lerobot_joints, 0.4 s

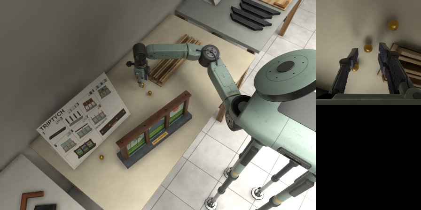R joints 37 103 -87 79 -77 96 27, 810 40 56, 0 0 -100, 29 -96 0, 46. Torso joints 607. Base. Camera 154 764 1360, 32 -42 -85, -80 -60 0
{"j1.pos": 36.7, "j2.pos": 103.3, "j3.pos": -86.9, "j4.pos": 79.3, "j5.pos": -77.4, "j6.pos": 95.6, "j7.pos": 26.6, "grip.pos": 38, "t1.pos": 607.4, "forward.pos": 0.0, "left.pos": 0.0, "turn_left.pos": 0.0}

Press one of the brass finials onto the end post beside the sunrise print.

{"j1.pos": 37.0, "j2.pos": 101.5, "j3.pos": -88.8, "j4.pos": 81.0, "j5.pos": -79.4, "j6.pos": 93.2, "j7.pos": 27.5, "grip.pos": 26, "t1.pos": 607.5, "forward.pos": 0.1, "left.pos": -0.2, "turn_left.pos": 0.0}
